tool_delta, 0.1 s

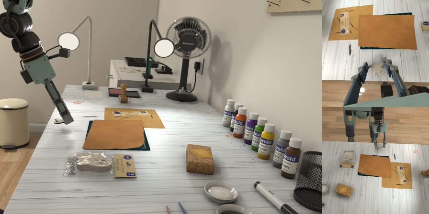R -261 274 833, 41 89 19, 42 0 -91, 53. Camera 322, 3 26 96, 100 -10 0

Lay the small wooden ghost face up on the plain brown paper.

R514506496501500498498
